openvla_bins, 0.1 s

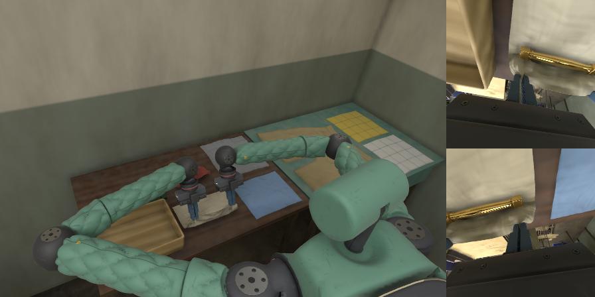R 36 228 1328, 12 94 31, 87 -25 42, 2. L -115 271 1256, 12 95 30, 87 -24 42, 6. Camera 1073, 7 -78 -62

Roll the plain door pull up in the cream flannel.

128 128 128 128 128 128 12 128 129 129 128 128 128 12
